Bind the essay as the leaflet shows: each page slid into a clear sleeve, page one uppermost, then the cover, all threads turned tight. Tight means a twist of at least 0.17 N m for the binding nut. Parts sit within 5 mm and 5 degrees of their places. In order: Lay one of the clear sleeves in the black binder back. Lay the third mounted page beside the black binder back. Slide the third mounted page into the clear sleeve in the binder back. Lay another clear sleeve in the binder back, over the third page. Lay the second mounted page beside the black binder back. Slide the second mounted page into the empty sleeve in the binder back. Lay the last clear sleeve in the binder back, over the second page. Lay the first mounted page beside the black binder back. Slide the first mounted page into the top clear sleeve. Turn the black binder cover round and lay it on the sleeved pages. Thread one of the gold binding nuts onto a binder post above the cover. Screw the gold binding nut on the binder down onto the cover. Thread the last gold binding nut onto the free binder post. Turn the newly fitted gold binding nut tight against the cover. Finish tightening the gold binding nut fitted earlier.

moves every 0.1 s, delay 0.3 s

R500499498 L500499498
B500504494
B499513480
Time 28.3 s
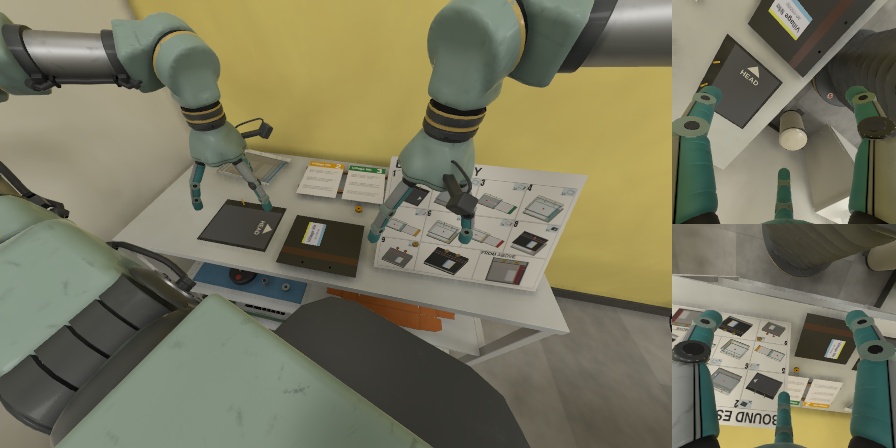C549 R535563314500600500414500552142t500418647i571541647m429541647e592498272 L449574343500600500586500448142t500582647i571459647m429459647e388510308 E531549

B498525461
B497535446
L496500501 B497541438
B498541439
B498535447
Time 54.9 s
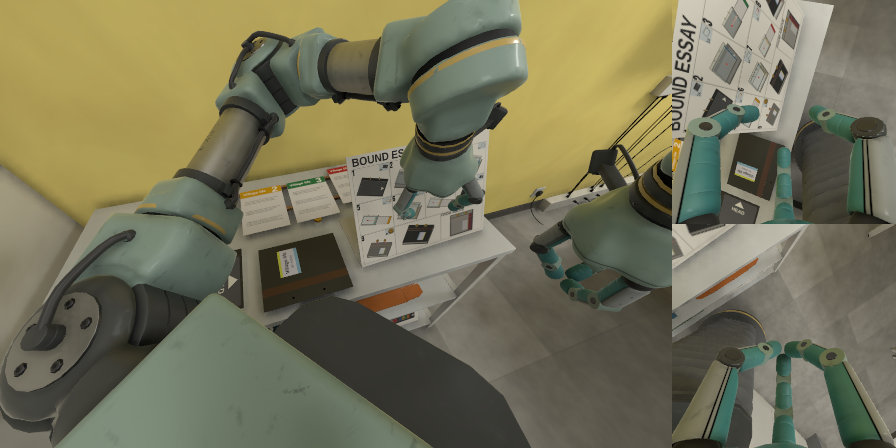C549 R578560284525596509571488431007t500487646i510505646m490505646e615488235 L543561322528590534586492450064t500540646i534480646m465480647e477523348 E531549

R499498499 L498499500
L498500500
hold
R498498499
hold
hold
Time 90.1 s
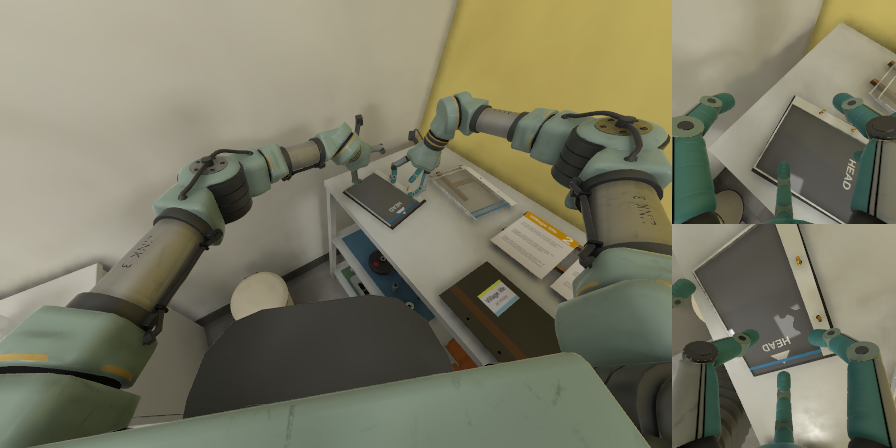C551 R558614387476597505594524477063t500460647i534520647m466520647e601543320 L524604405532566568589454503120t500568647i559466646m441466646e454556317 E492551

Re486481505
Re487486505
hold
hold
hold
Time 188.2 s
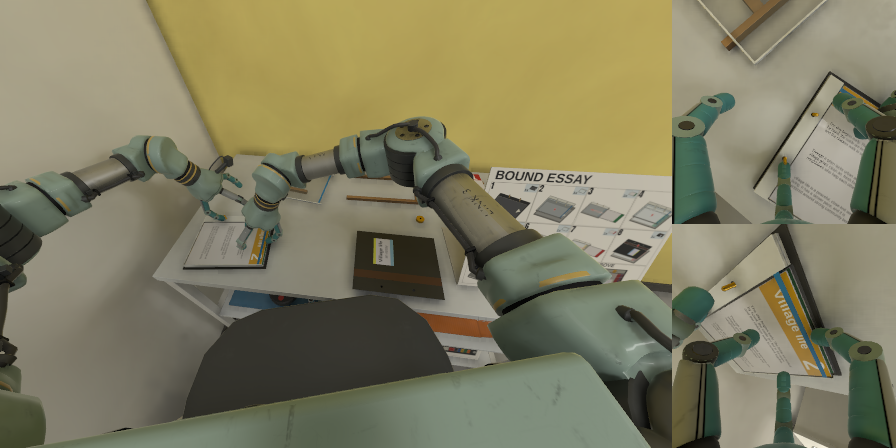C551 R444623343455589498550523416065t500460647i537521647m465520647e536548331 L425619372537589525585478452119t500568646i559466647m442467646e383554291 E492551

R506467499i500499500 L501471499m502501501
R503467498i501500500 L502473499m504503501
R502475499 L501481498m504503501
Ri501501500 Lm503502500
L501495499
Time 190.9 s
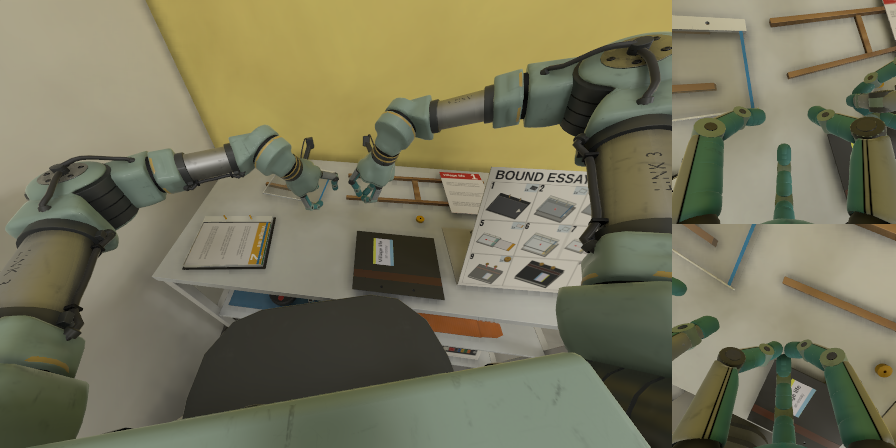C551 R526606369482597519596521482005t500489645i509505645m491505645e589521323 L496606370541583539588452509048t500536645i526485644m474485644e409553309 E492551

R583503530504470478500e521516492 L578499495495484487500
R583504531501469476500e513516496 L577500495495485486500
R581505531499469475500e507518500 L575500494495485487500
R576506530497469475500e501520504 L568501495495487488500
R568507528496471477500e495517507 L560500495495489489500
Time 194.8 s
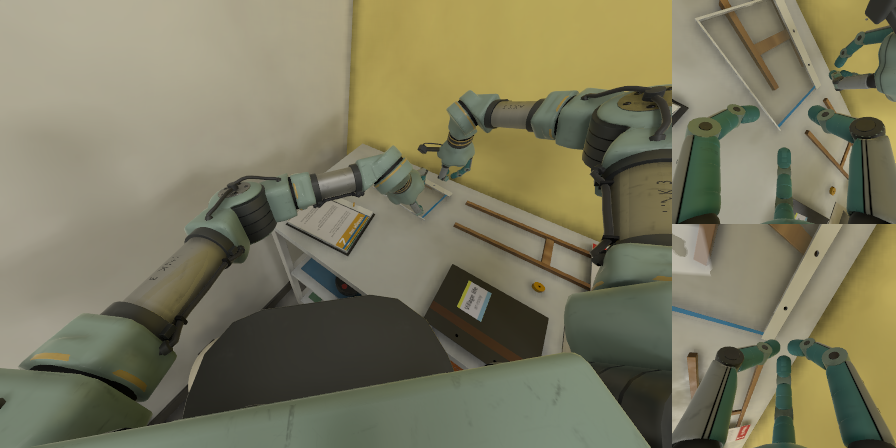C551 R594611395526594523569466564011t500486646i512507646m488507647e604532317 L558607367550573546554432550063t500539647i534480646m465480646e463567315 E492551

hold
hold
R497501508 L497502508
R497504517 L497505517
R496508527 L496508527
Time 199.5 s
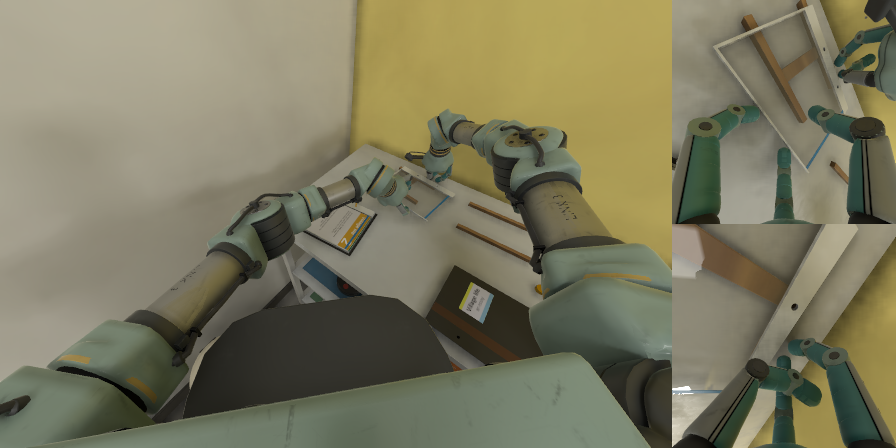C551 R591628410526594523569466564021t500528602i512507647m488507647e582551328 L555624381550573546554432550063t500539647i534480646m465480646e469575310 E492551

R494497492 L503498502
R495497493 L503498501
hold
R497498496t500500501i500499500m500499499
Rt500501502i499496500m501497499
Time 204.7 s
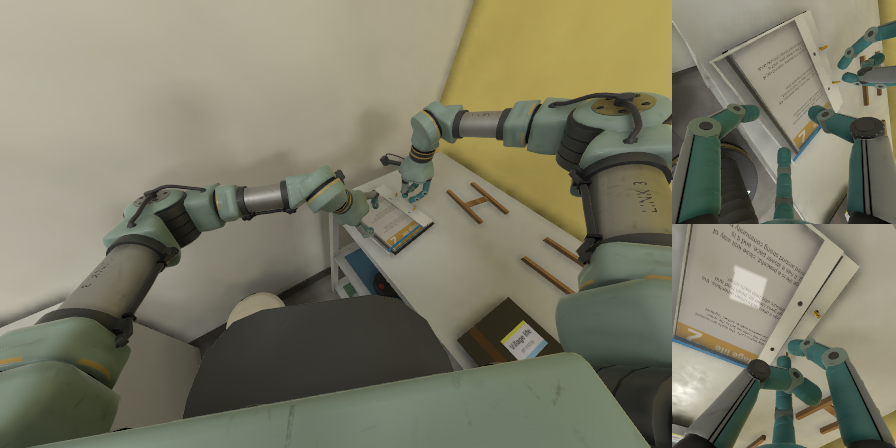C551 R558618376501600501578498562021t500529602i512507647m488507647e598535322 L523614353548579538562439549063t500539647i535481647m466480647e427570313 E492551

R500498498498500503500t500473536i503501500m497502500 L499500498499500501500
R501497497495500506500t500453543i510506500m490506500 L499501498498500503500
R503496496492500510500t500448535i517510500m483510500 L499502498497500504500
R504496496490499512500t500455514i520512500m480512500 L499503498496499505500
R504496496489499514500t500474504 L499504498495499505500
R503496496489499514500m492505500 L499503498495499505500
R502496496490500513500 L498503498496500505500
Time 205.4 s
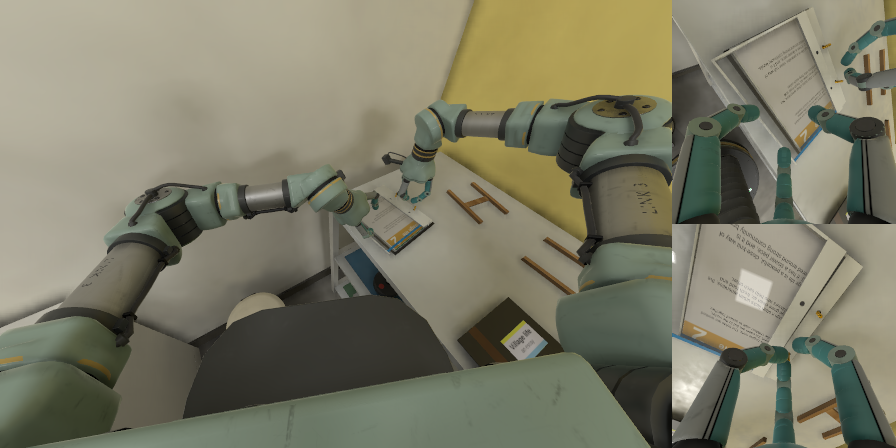C551 R558617376496600497578505562023t500488642i520512647m480511646e599536321 L523615353546581537563441550063t500539647i535481647m466480647e428569313 E492551

R502497496492500510500t500498500 L498502498497500504500
Rt500498500 L499501498
hold
hold
hold
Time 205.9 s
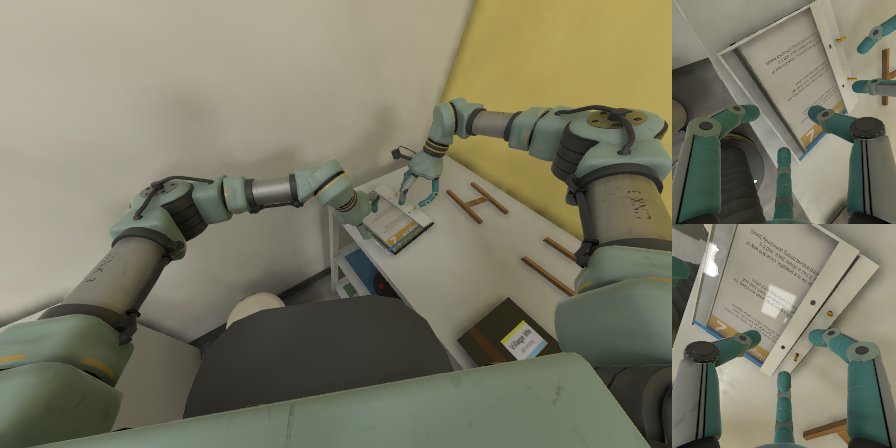C551 R559616374478596483575528560062t500462646i534520647m466520647e599541321 L523617352540586532567449554063t500539647i535481647m466480647e431566314 E492551

R499498498
hold
R499502498 L499503499
R499510499 L499510499
R499516499 L499516499
R499518499 L499518499
R499516499 L499516499
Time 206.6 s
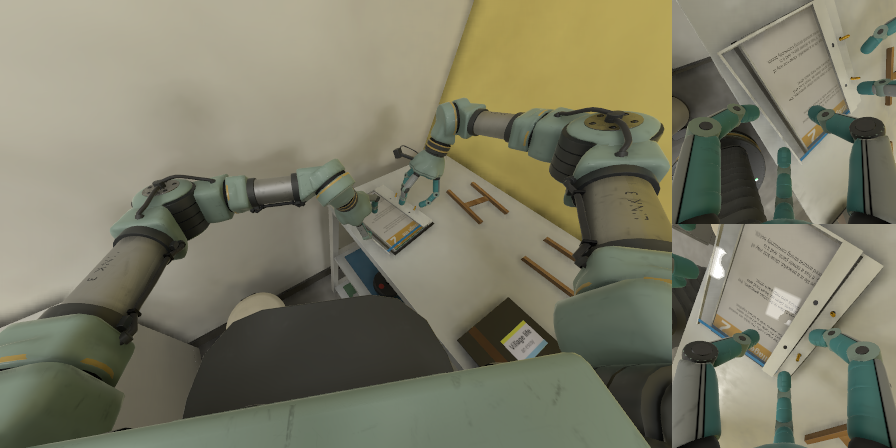C551 R559617374476595481574531560063t500460646i535520647m466520647e599541321 L523618352539586532567450554063t500539647i535481647m466480647e432566315 E492551

R499513498 L499513499
R499508498 L499509499
R499504498
R499501498 L501501500
R498499497 L504499502
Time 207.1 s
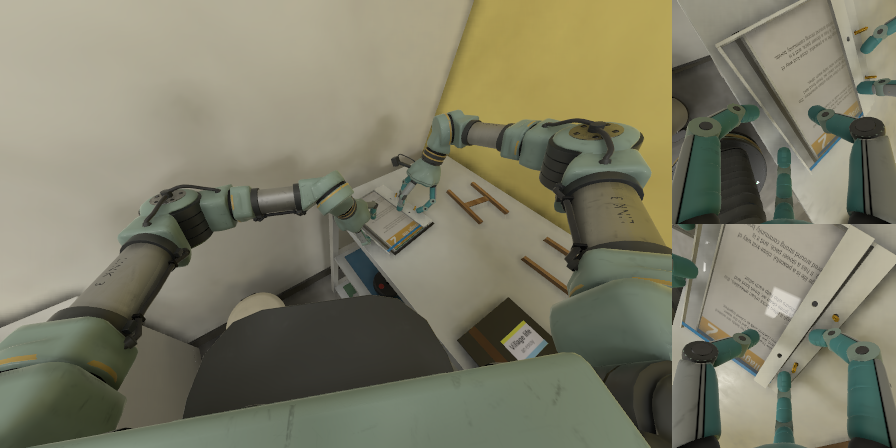C551 R559624374476595481574531560063t500460646i535520647m466520647e598545322 L523625352539586532567450555063t500539647i535481647m466480647e432570313 E492551

R496499496 L506499503
R496499495m499500500 L507498505
R496499496 L506498505
hold
Ri501498500
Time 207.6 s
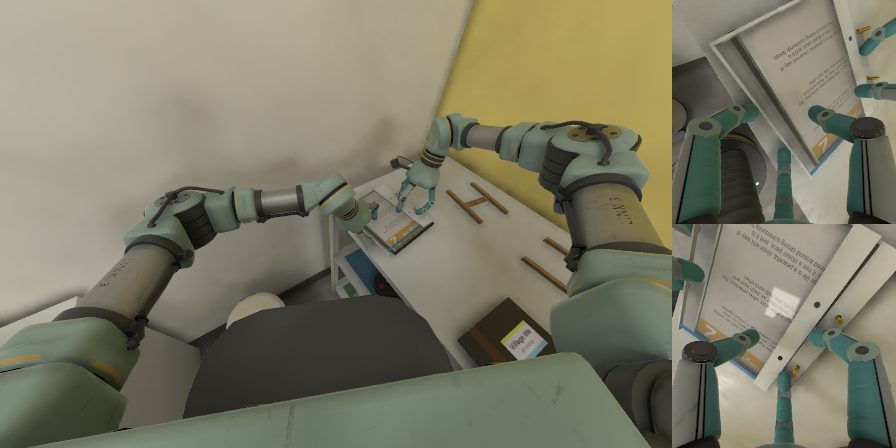C551 R559625373476595481574531560063t500460646i534520647m466520647e598546322 L524626353539587531567450555063t500539647i535480647m466480647e434571313 E492551

Ri501496500m500497500 Li499502500m499503500
Rm500496500 Li499503500m499504500
Ri501495500 Lm499505500
Ri502495500m500495500 Li499504500
Ri502494500 Lm499506500
Rm500495500 Li499505500
R496497497i502493500m500495500 L501497500m499507500
R496495497m500494500 L501494500i499505500
R496491497 L502490500i499505500m499507500
R496487496i502492500 L502486500i499506500m499507500
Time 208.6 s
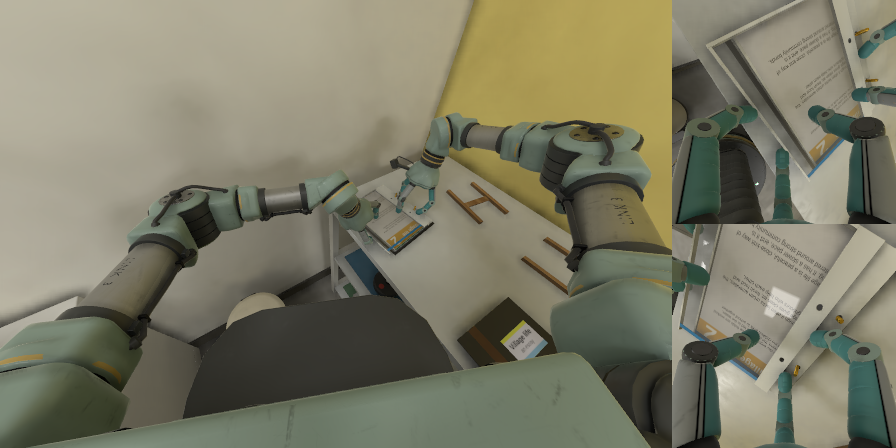C551 R559625373477595481574530560065t500460646i534522646m465522646e599546322 L525626354539587531567450555065t500539647i535478647m466478646e435571314 E492551

R496483496m500493500 L502482499
R496482496 L501481499m499508500
R496485496i501491500 L501484500
Rm501492499
Ri500491499 Li499506499
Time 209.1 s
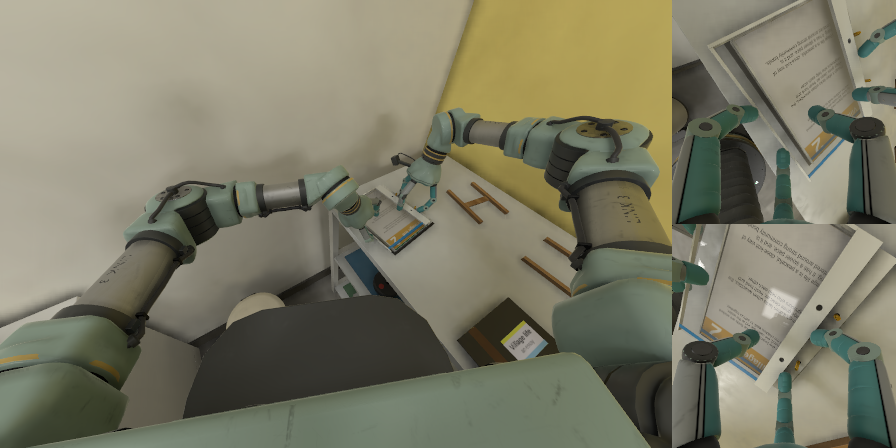C551 R559621373477596482575530560066t500460646i535522647m465522647e599544321 L525622354539587531567450555065t500539647i535479647m465479647e435569314 E492551

Lm500508500
hold
Ri499491499 Li500506500
R497497499i499490499 L505497503
R502497503500499501500m502492499 L510497507502499499500
R505498507 L514498510
R507500507500498501500i499490498 L515500511m500509499
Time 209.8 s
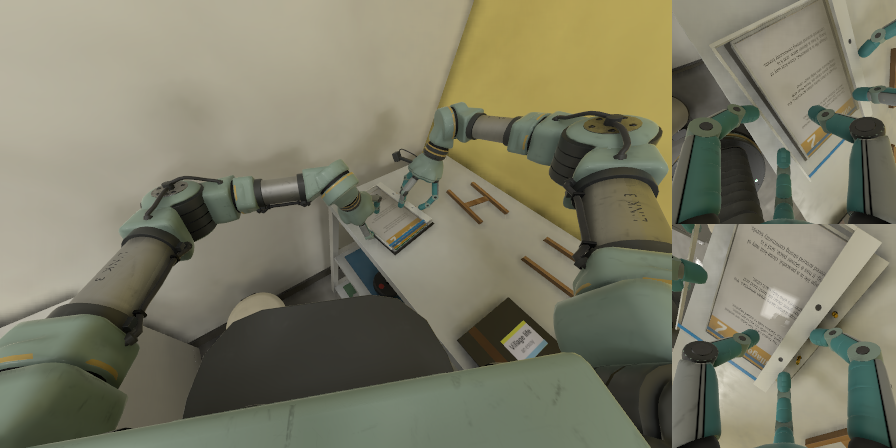C551 R559619373477596482575530560065t500460646i536521647m465521647e600542321 L525620354539587531568451555064t500539647i534480647m465479647e435567315 E492551

R504501505 L512501508i500505499
R500500501i498490498 L508500505502500499500
Rm503492498
Ri498489499 Li499505499
Rm503493498
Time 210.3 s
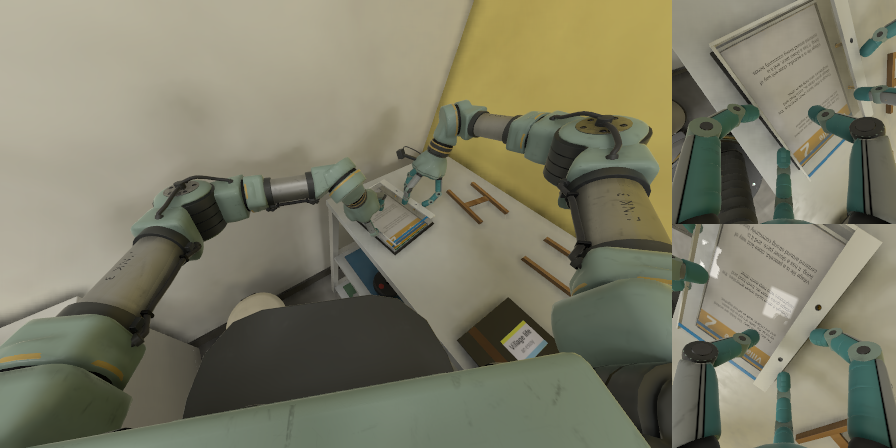C551 R563619377477596482574529561065t500460646i536521646m464520647e598543322 L528621357538587532567450555064t500539647i535480647m466480647e439567315 E492551

hold
Rm503493499 Lm499509500
R496500495i497489499 L503498500501499500500
R496501495 L504498500
Rm504493499 Li499505500
R495501496498499501500i497490498 L503498501
Ri496489498 L502499501
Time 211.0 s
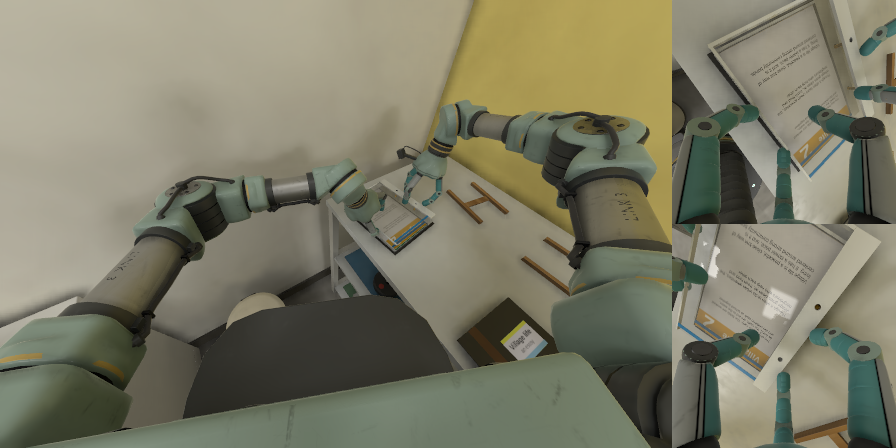C551 R563619377477596483574529561065t500460646i536520647m465520646e598543322 L529621358538587532567450555064t500539647i535480646m465480647e440567315 E492551

R494501496
R495501495 L502500501
R495502495m504493499 L502500501
R495502495 L502501501
L502500501501500499500m500510499
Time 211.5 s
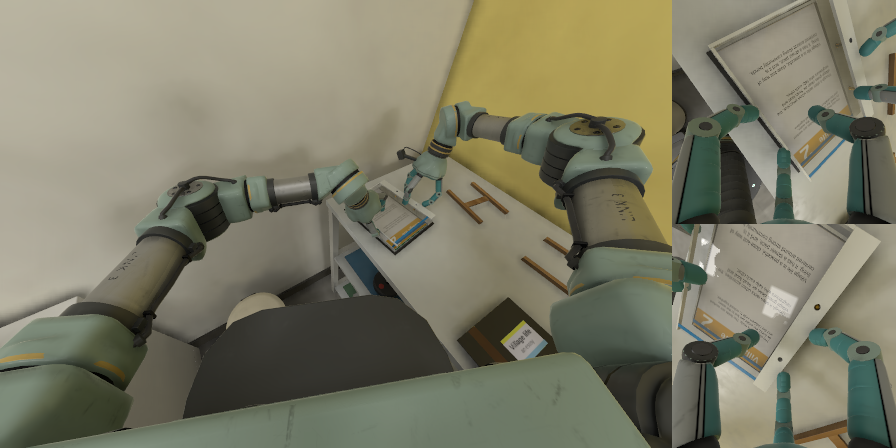C551 R564620377477596482574529561064t500460646i535520647m465520646e597544322 L529621357538587532567451555064t500539647i535480647m465480647e440567315 E492551

R494501496m503494499 L502500501
hold
Ri496490498
Lm500510499
hold
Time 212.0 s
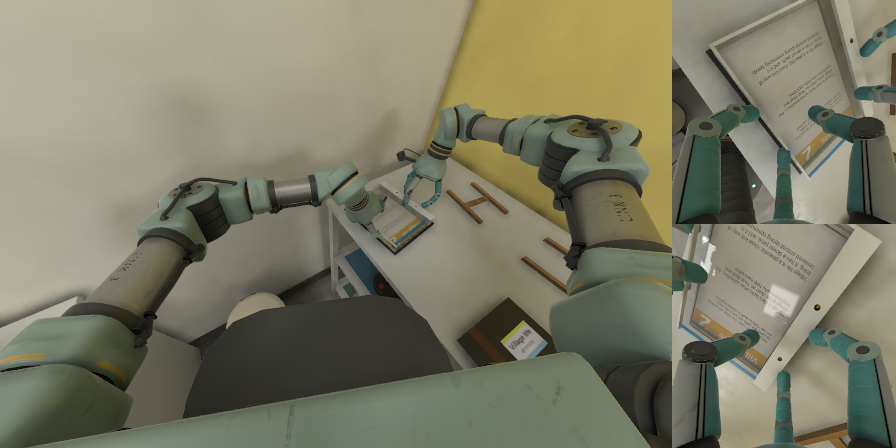C551 R564621377477596482574529561064t500460646i535520647m466519646e597544323 L529623358538587532567451555064t500539647i534480647m465480647e440568315 E492551

hold
R494504495i495490498m503495499 L502502501500500499500i500505500
R494509495 L502507501
R494509495 L502508501500500498500m501510499
hold
R494501496498499501500
Ri496488498
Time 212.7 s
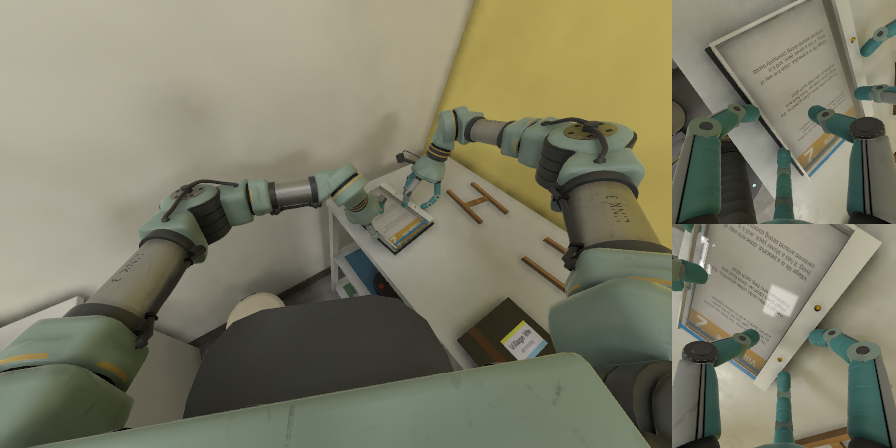C551 R564623377477596482574529561063t500460646i535520646m466520646e597545323 L529625358538587531567451555064t500539647i535481647m465480647e441569315 E492551

Rm502495499 Li500503500
Ri496488499 Lm500508500
Rm502495500 Li500502500
R496498494 L504500499501498499500
R497498493499497501500 L507500495501497499500
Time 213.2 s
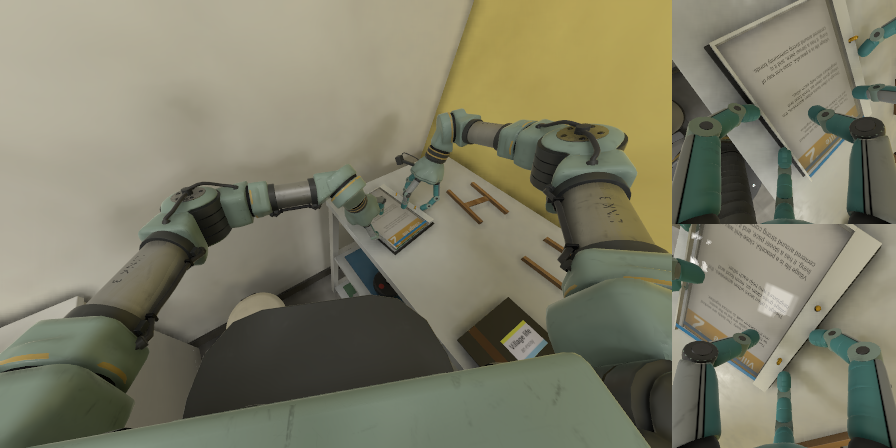C551 R564624378477595481574530561063t500460646i534521647m466520646e596547324 L529625358538587531567451555063t500539647i535481646m465481646e440570315 E492551

R499498491499495501500m501495499 L510500492501495499500m500507500
R500498490499494501500i495487498 L512500490501495499500i500501500
R500499490499495501500 L511499491501495499500m499507501
Ri495487497
R496499494m500495499 Li499501500m498507501
Ri495486497 Li498501501
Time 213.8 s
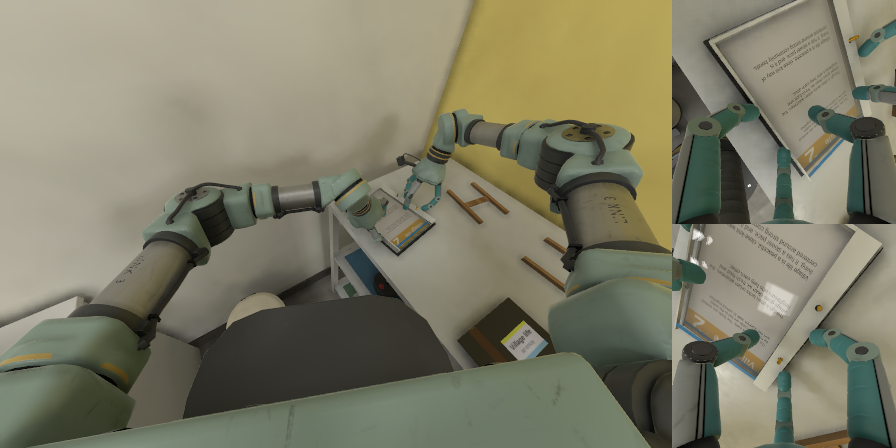C551 R565624376478596480572529563063t500460646i535521647m467520647e597546323 L531625355537587532565451558063t500539647i535481646m467481646e442570315 E492551

Rm500495500 Lm497507501
Rm500495500
L502500500
R498498497i496486497 L500500498i498502499m496507501
R500498500m499495500 L497500495
R503498502 L494500493
R505498504 L492500491
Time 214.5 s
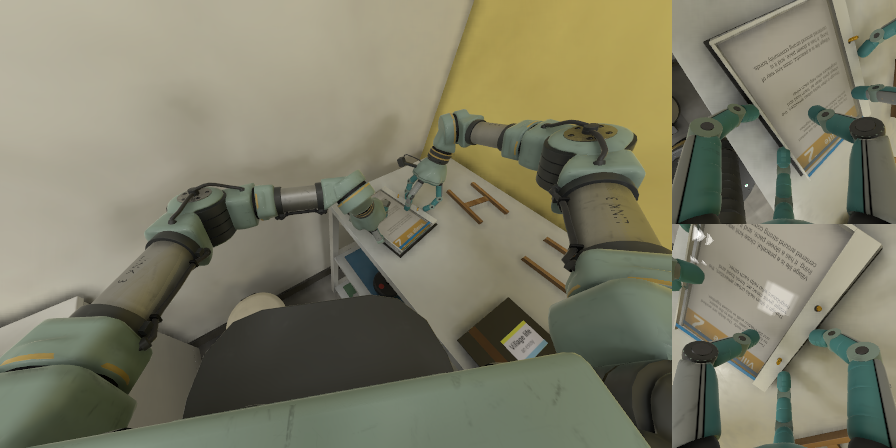C551 R565624376478596480571529564063t500460646i534521647m466520646e598546322 L532625354537587533564451559063t500539647i535480647m467480646e443570315 E492551

R505498503m500501500 L492500492i501499500m499504500
R504496503i499499500m500504500 L493497493m501500499
R503486501i502509502m500505500 L496487496m502496499
R501475500i503511502 L498475497i501499500m502494499
R500467499i503509501 L499467499m502495500
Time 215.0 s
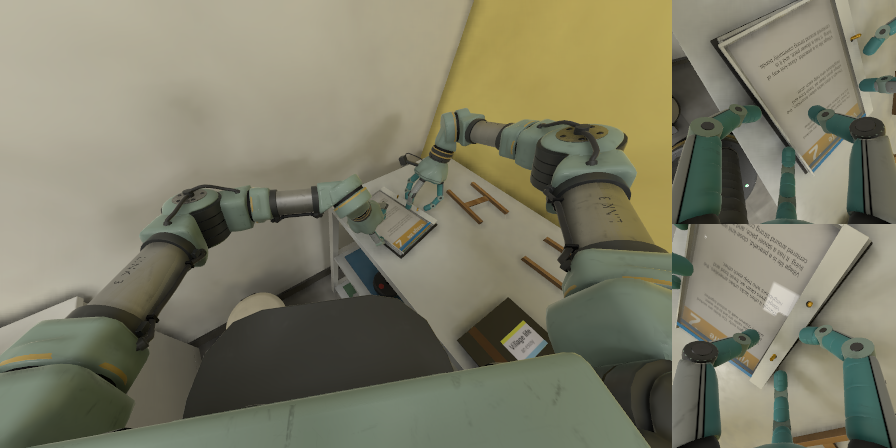C551 R567624377478595479570531565057t500460646i531508644m465515646e595547323 L530625352537586534563450559062t500539647i533482646m462486647e440571314 E492551

R499467498i502505501 L499467498
R499476497 L499476498
hold
L499495499
hold
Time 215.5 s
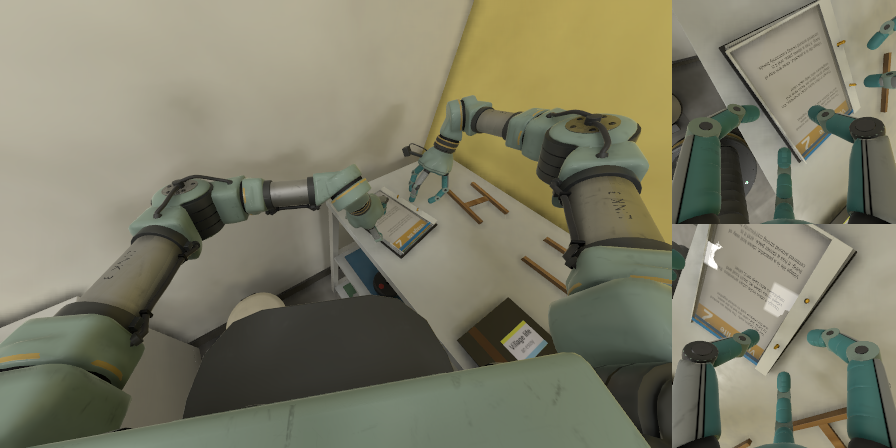C551 R568616378477595479570531565063t500460646i534519646m465520646e596542323 L529617351537586534563450559063t500539647i534480646m465480647e439565316 E492551

hold
hold
R496494492500501499500 L486497495500498500500
R492491485500502499500 L472496491499496499500
R488486477501504499500 L452495486498494499500
R484482471501505499500 L439493482497492498500
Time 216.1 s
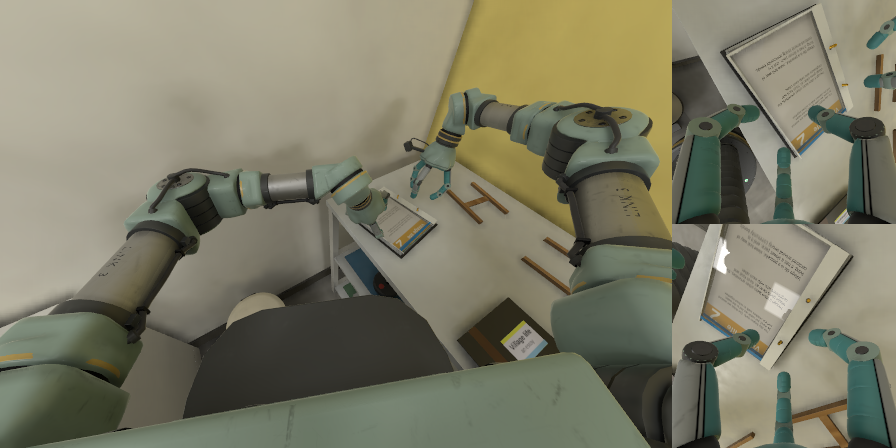C551 R568613378478595479570531565064t500460646i535520647m465520646e597540323 L529614351537586534563450559063t500539647i534480646m466480647e438563316 E492551

R480479464501506498500 L427493478497490498500
R478476459500507498500 L421492476496489497500
R476474454500508498500 L418492475496489497500
R475473452500509499500e521483481 L417492475495488497500
R474472451501509499500e519484482 L417492475495488497500
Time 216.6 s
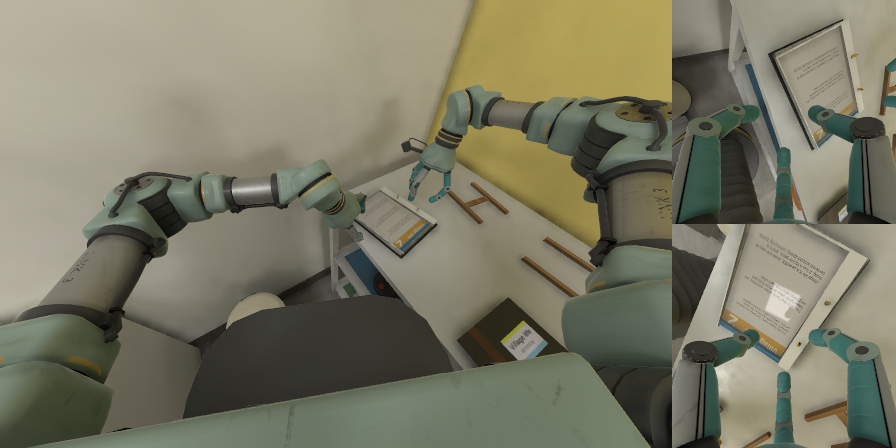C551 R563608370478596481573529561064t500460646i534520647m465520646e604536318 L511612346536587535557450566063t500539647i534480646m466480647e421563312 E492551

R474472450500510500500 L417491475495488497500
R474472450500510500500 L416491476496489498500
R475472451500509500500 L416492476496489498500
R475473451500509500500 L416493475496489498500
R475472452500509500500 L417492475495488497500
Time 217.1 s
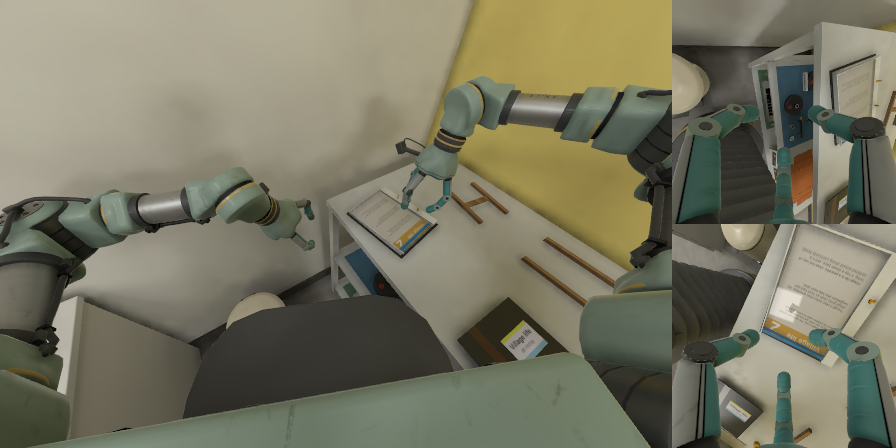C551 R553598352478596485581527552064t500460646i534520647m465520646e614529310 L478610337534587536542452577063t500539647i534480646m466480647e391562296 E492551

R476474453500509500500 L418491475495488497500
R478475457500508500500 L419492476495488497500
R481479462499507501500 L424492478496490498500
R484482468499506501500 L432493480497491498500
R487486474499505501500 L446494484497493498500
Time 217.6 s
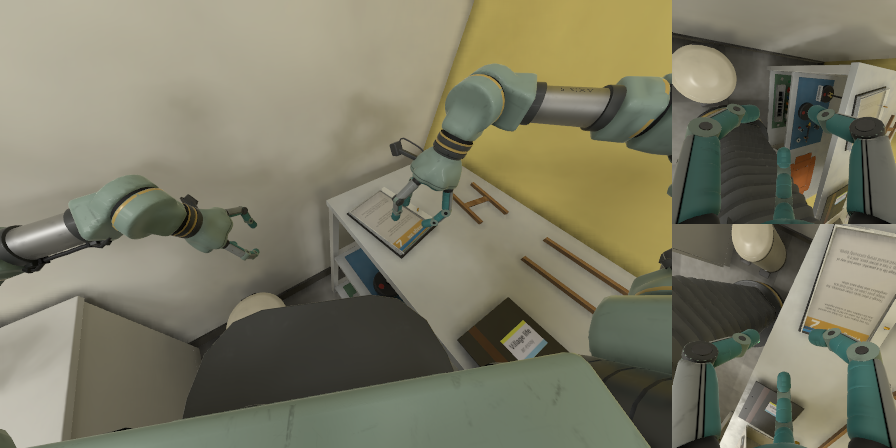C551 R543587333477597488587526541064t500460646i534520647m465520646e619525305 L444607328531588536527456585063t500539647i534480646m466480647e367558268 E492551

R491489480 L460495488498494499500
R495493488 L476497493
R498496493 L489498496
hold
hold
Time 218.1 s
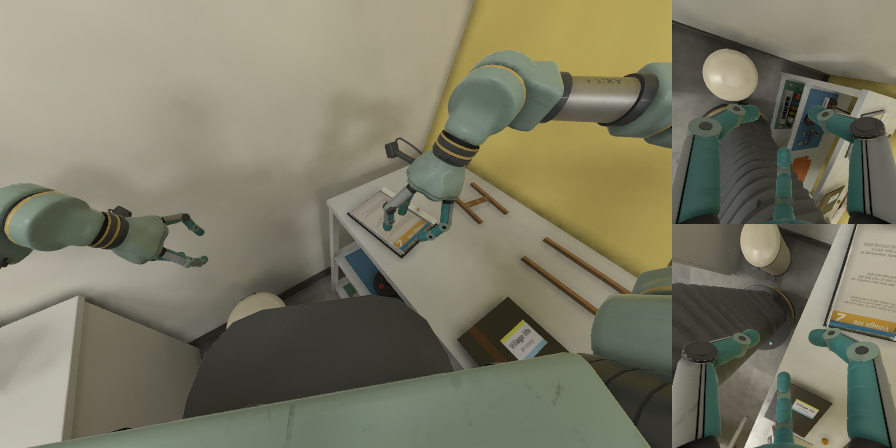C551 R537581320475596490590527534064t500460646i534520647m465520646e618522305 L417605321530589535515459590063t500539647i535480646m466480647e358552243 E492551

hold
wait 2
R502499501500501500500 L502499499
R502500501
L502499500
hold
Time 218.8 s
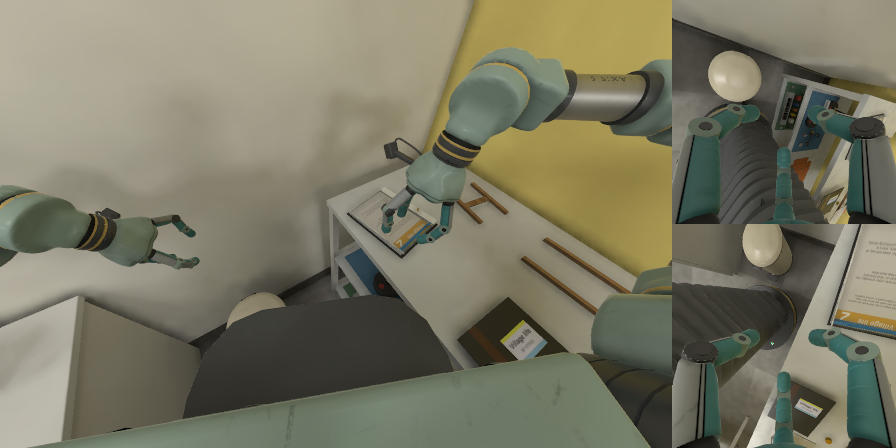C551 R536580319475596490590527533064t500460646i534520647m465520646e618522305 L414604320529589535514460590063t500539647i535480646m466480647e358552241 E492551

hold
hold
B500500497
B498498488
B496497475
B493495460
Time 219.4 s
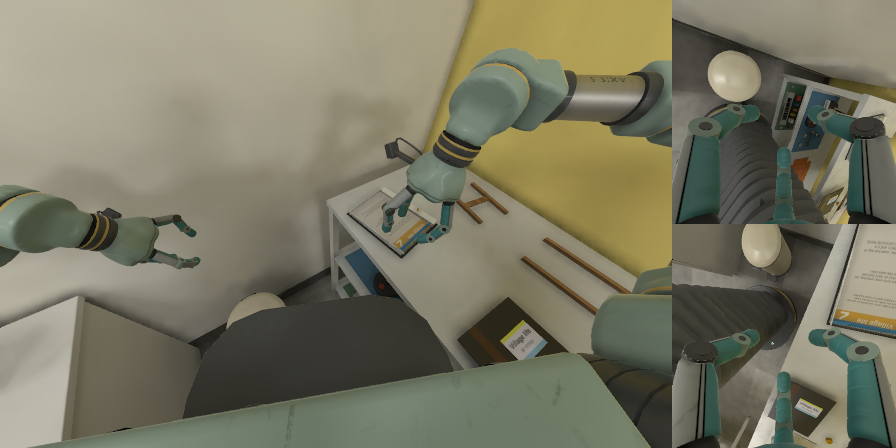C551 R536580319475596490591527533064t500460646i534520647m465520646e618522305 L415604320529589535514460590063t500539647i535480646m466480647e358552241 E492551

B492493447
B490492437
B488491430
B487491424
B487491422
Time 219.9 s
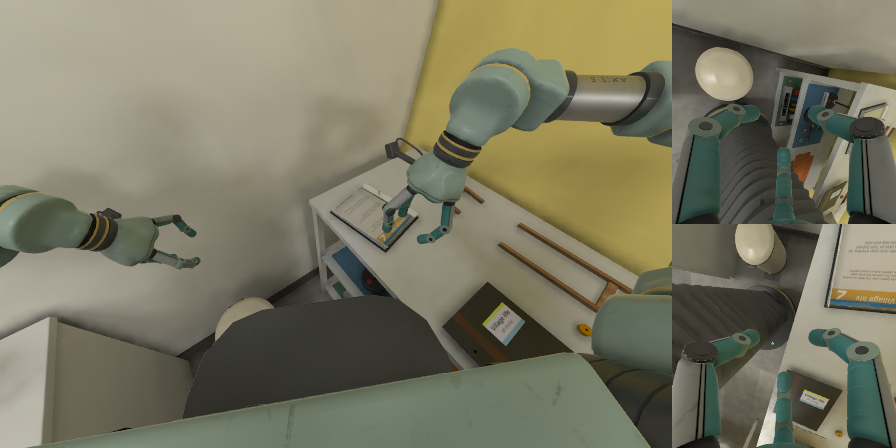C551 R537580319475596490591527533064t500460646i534520647m465520646e619522304 L415605320529589535514460590063t500539647i535480646m466480647e358552241 E492551

B488491424
B489491428
B490492435
B491493445
B493494458
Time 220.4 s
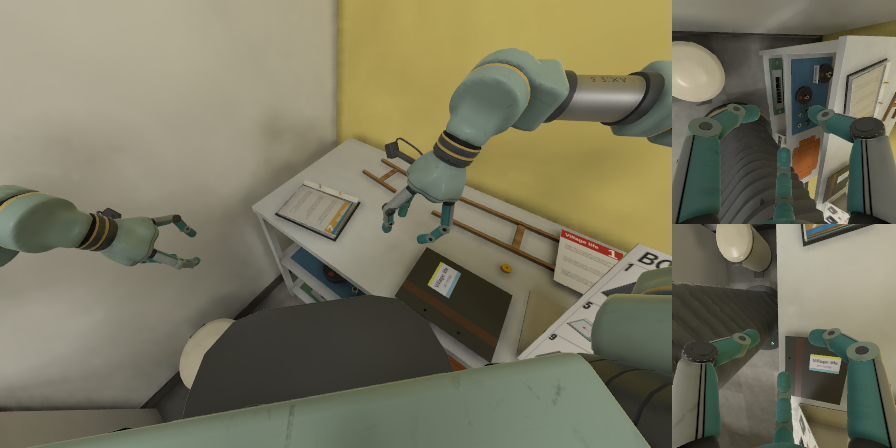C551 R536580319475596490591527533064t500460646i534520647m465520646e618522305 L415604320529589535514460590063t500539647i535480646m466480647e357552241 E492551

B495496471
B498498486
L499499499 B499499491
B499497484
B498494469
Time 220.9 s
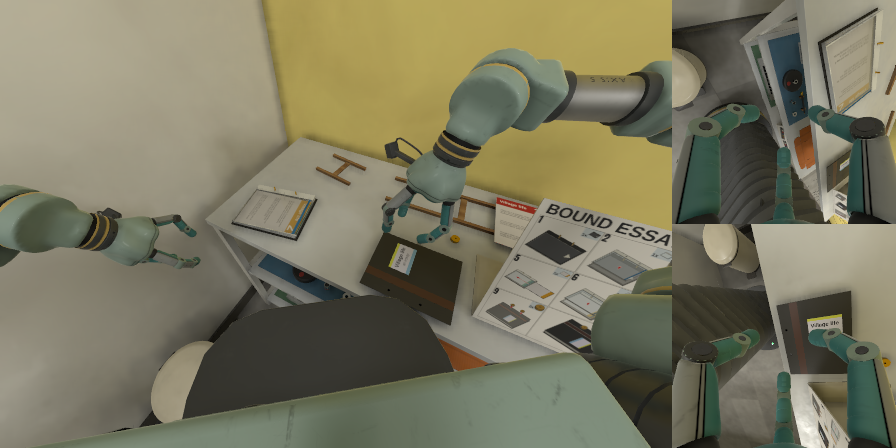C551 R536580319475596490591527533064t500460646i534520647m465520646e618522305 L415604320529589535514460591063t500539647i535480646m466480647e357552241 E492551

L503497498500500500500 B497491455
B496489443
B495488433
L501499499 B494486426
B494485422
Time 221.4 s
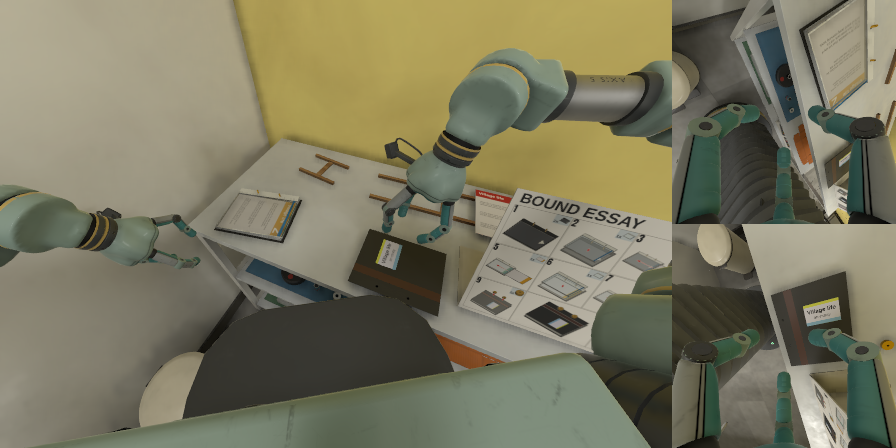C551 R537580319475596490591527533064t500460646i534520647m465520646e620522304 L415605320529589535514460591063t500539647i535480646m466480647e359552241 E492551

B494485422
B494486425
B495487430
B495489438
B496491449
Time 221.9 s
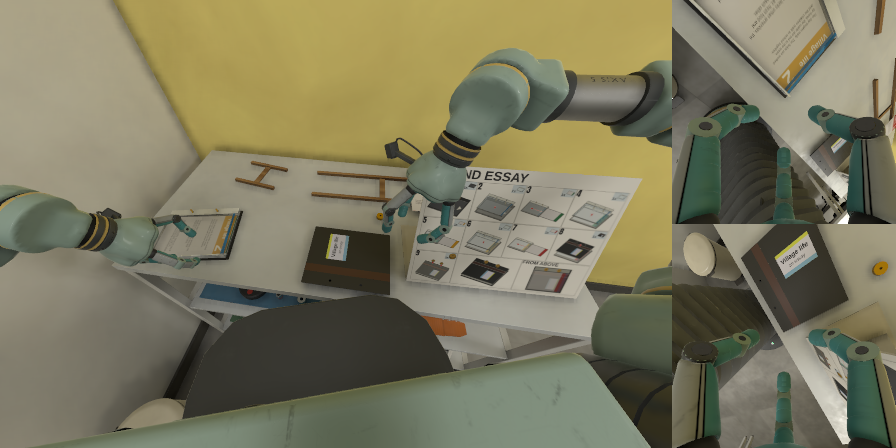C551 R536580319475596490591527533064t500460646i534520647m465520646e618522304 L415604320529589535514460591063t500539647i535480646m466480647e358552241 E492551

B497493463
B499496477
B500498489
B501498490
B501496479
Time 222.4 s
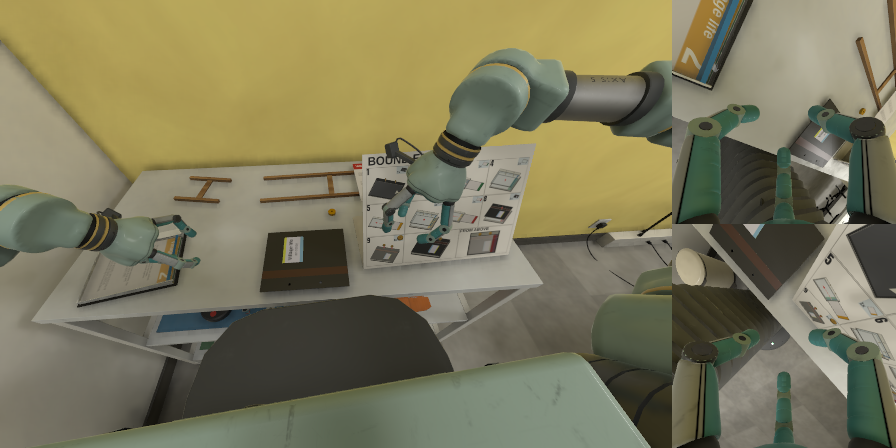C551 R536580319475596490591527533064t500460646i534520647m465520646e618522305 L415604320529589535514460591063t500539647i535480646m466480647e357552241 E492551

B502493463
B502490450
B503487439
B503486431
B503485425
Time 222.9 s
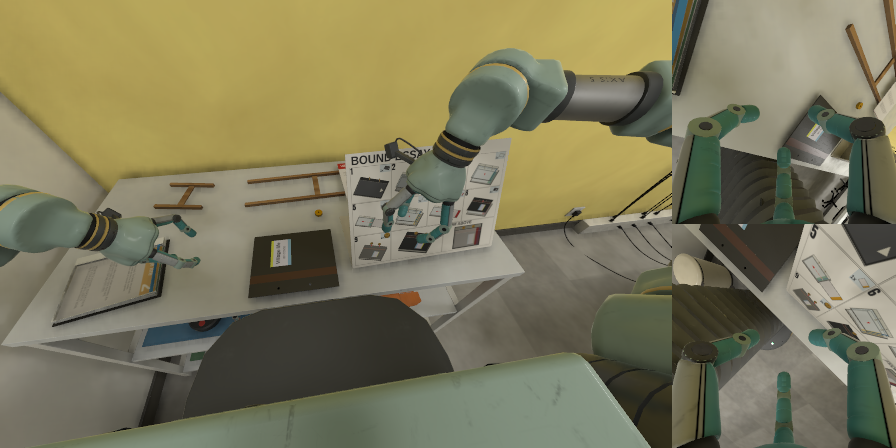C551 R536580319475596490591527533064t500460646i534520647m465520646e619522305 L415605320530589535513460591063t500539647i535480646m466480647e359552241 E492551

B503485422
B504485422
B503486426
B503487433
B503488442
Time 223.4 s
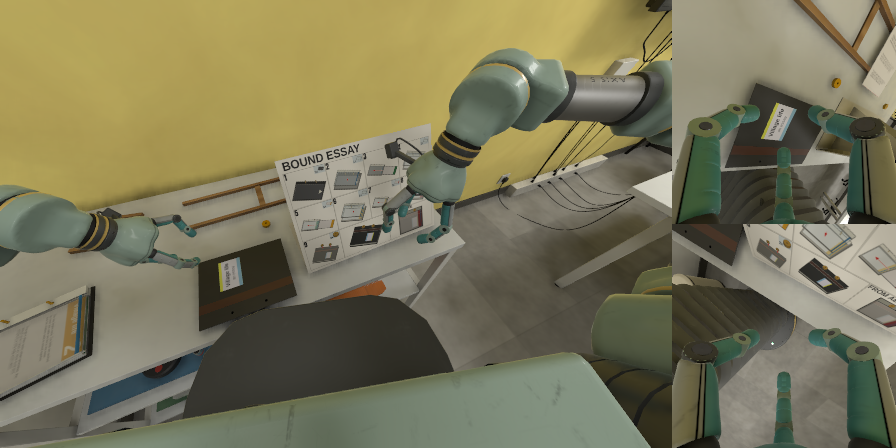C551 R536580319475596490591527533064t500460646i534520647m465520646e618522304 L415604320529589535514460591063t500539647i535480646m466480647e358552241 E492551

B503491454
B501493467
B501496482
hold
hold
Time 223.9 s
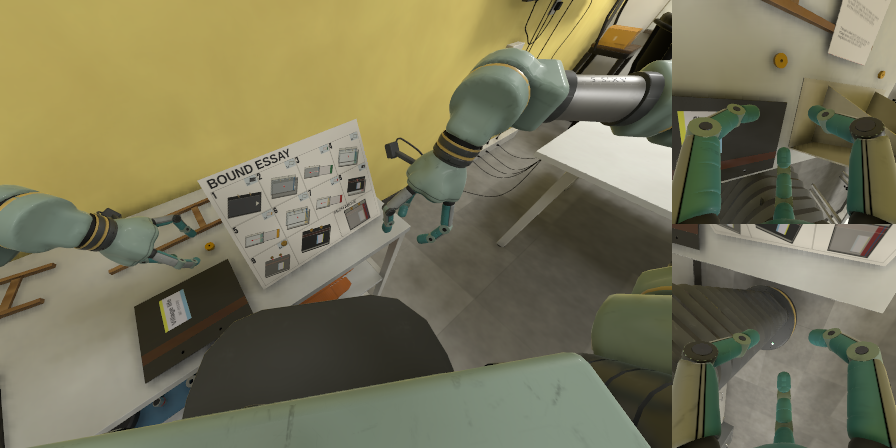C551 R536580319475596490591527533064t500460646i534520647m465520646e618522304 L415604320529589535514460591063t500539647i535480646m466480647e357552241 E492551

hold
hold
hold
hold
L493498509499497500500
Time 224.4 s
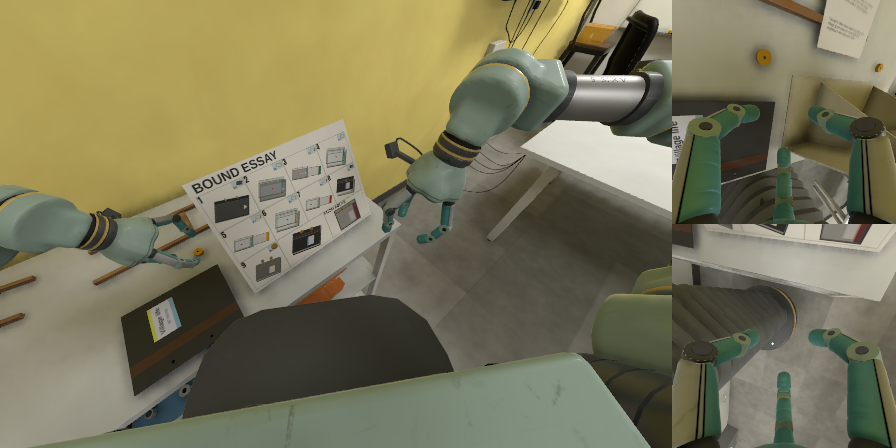C551 R536580319475596490591527533064t500460646i534520647m465520646e619522305 L415604320529589535514460591063t500539647i535480646m466480647e358552241 E492551

L484498520498495499500
L474498536497491498500
L468499548496487497500
L468502562495484496500
L471505571494482496500
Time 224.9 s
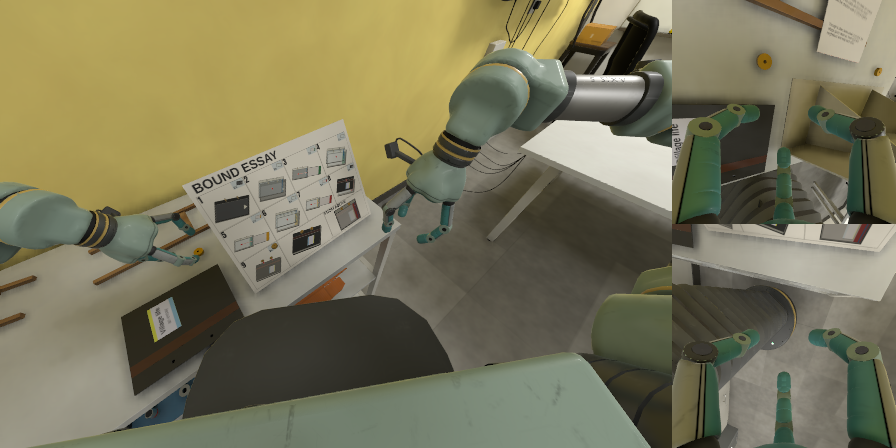C551 R536580319475596490591527533064t500460646i534520647m465520646e618522305 L413604322529589535511461591063t500539647i535480646m466480647e358552243 E492551

L481510577493481495500
L490515580493480496500
L502520580494480496500
L512523578494481497500
L519523570495483497500
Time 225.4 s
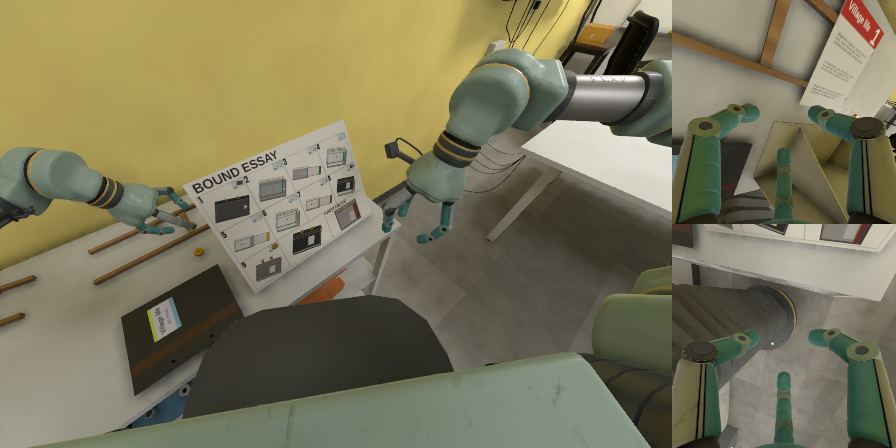C551 R536580319475596490591527533064t500460646i534520647m465520646e618522305 L401606347527590534490468594063t500539647i535480646m466480647e363556260 E492551

L523521561496486498500
L521518547497489498500
L518514534498492499500
L512509519499494500500
L506503509
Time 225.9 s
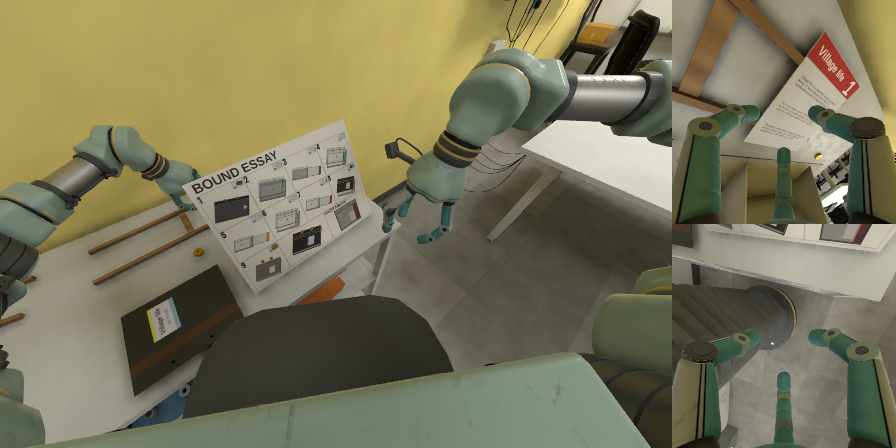C551 R536580319475596490591527533064t500460646i534520647m465520646e618522304 L404615377524592531465478591063t500539647i535480646m466480647e381560288 E492551

L502500502
hold
hold
hold
Li491505502
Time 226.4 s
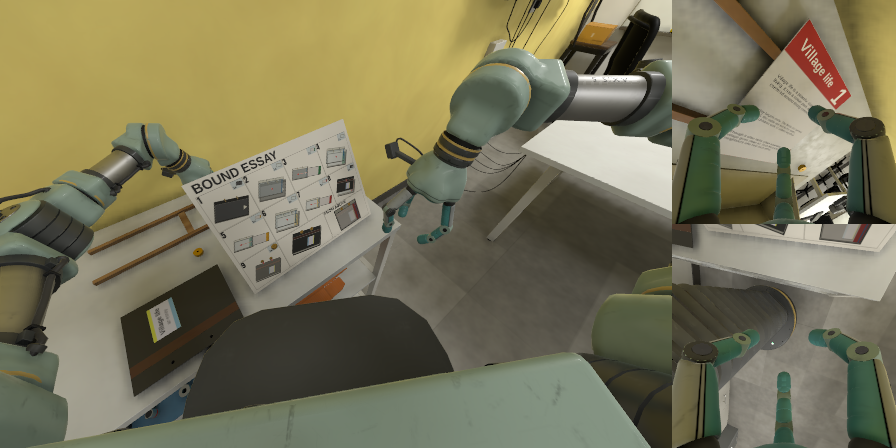C551 R536580319475596490591527533064t500460646i534520647m465520646e618522304 L409619386523592531458480588063t500539647i535480646m466480647e391562297 E492551

Li489506500
Li483509495
Li483509494
Li484509493
Li485509491
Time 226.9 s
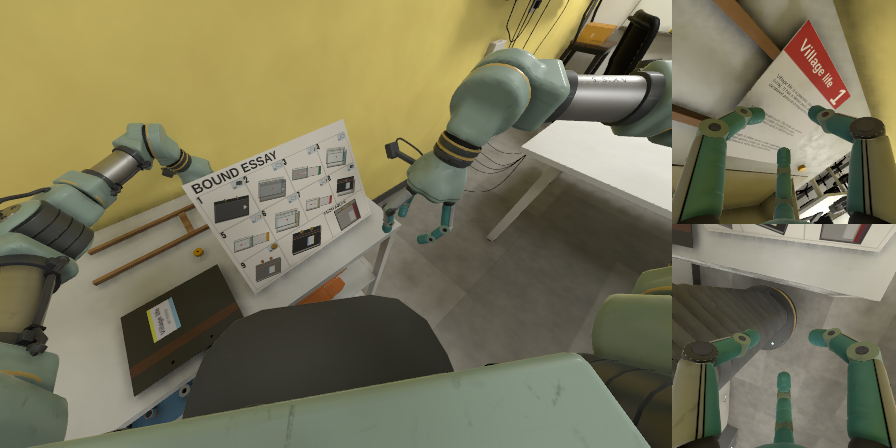C551 R536580319475596490591527533064t500460646i534520647m465520646e618522304 L409619387522592531458480588057t500539647i527485647m466480647e391562297 E492551

Li486509490
Li486508489
Li487507488
Li488507488
Li489506487
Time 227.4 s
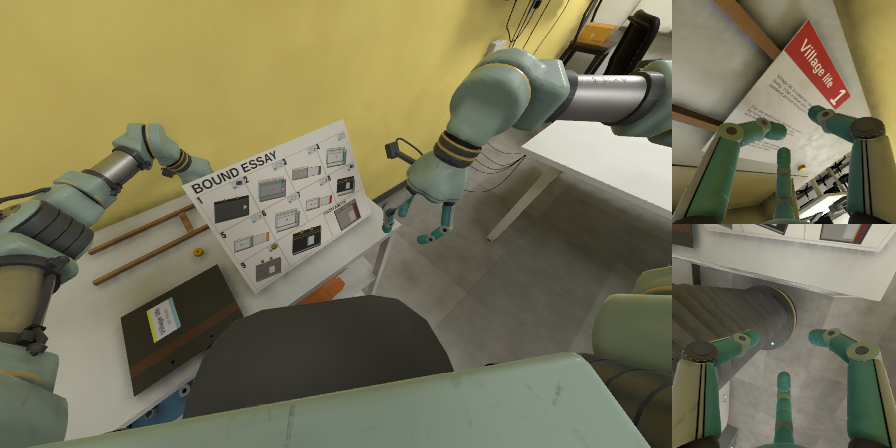C551 R536580319475596490591527533064t500460646i534520647m465520646e618522304 L409619387522592531458480588039t500539647i503498634m466480647e391562297 E492551

Li490506486
Li491505486
Li494504488
L500503498t500499499i497502490
L500512497t500496497i499501492
